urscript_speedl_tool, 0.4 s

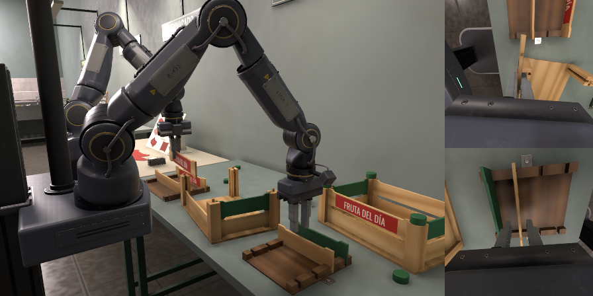R 182 348 731, 0 100 0, -84 0 -55, 28. L -173 242 1094, 0 100 1, 90 0 43, 5. Base. Camera 433, -1 20 98, 100 3 0

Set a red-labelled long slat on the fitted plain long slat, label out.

speedl(in_tool([0.001, 0.001, 0.001, 0.00, 0.00, 0.00]), a=5) # right
rq_move(190) # right
speedl(in_tool([-0.210, 0.038, 0.042, 0.00, 0.00, 0.10]), a=5) # left
rq_move(255) # left
set_base([0.000, 0.000, 0.000])
